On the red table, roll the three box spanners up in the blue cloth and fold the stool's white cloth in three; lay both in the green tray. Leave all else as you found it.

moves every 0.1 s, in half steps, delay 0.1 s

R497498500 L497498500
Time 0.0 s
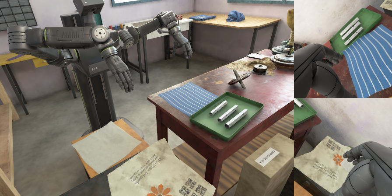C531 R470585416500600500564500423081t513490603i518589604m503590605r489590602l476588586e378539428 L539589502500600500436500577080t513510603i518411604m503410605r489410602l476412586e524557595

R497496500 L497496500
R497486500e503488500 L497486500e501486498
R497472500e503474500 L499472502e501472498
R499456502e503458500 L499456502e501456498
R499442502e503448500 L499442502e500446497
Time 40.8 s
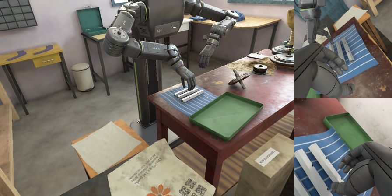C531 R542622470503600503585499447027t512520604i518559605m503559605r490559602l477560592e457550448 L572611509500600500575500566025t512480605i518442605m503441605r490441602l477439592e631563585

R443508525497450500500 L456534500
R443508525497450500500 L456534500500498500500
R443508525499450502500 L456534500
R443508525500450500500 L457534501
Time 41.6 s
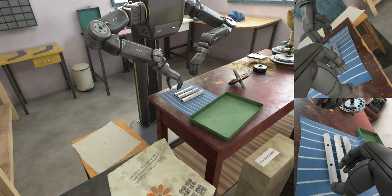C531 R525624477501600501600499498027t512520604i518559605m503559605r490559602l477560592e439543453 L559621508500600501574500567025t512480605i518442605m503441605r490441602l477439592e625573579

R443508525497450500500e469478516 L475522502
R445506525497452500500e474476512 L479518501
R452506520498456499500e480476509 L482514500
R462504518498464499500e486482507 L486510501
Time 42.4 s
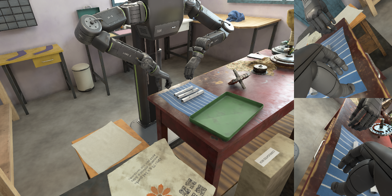C531 R512626482501600500593499537027t512520604i518559605m503559605r490559602l477560592e433538457 L554626508500600501574500567025t512480605i518442605m503441605r490441602l477439592e623577577

hold
hold
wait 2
R496516499 L499516502
R493532496e502522501 L499534502
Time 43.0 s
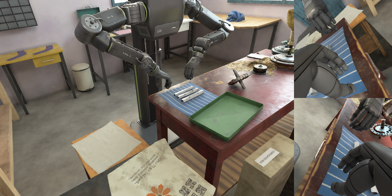C531 R512626482501600500593499537027t512520604i518559605m503559605r490559602l477560592e433538457 L554626508500600500574500567025t512480605i518442605m503441605r490441602l477439592e623577577

R490542497 L497544500
R493542496 L497542500
R494534498 L499534502
R497528500e506520499 L499526502
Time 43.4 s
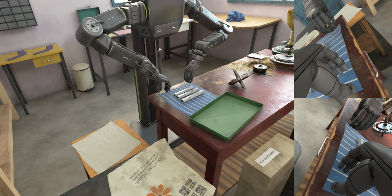C531 R510632481500600500593499537027t512520604i518559605m503559605r490559602l477560592e434542456 L554632508500600501574500567025t512480605i518442605m503441605r490441602l477439592e621580577

R499516502e504516501 L500518503
Re502510501
hold
hold
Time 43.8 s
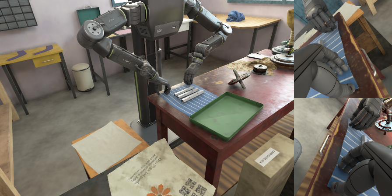C531 R510635481500600500593500537027t512520604i518559605m503559605r490559602l477560592e434544456 L554635508500600501574500567025t512480605i518442605m503441605r490441602l477439592e620580577

hold
Rt501500500
Rm501499500
L500500500
L500502500
Ri500500501
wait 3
Rt500502501i500496500m499497500r500497500l500497500 Lt500496500i500503500m500502500r500503500l500503500
R503502503t500504500i500494500m499495500r500494500l500495500 L497502500t500494500i500505500m500504500r500505500l500505500
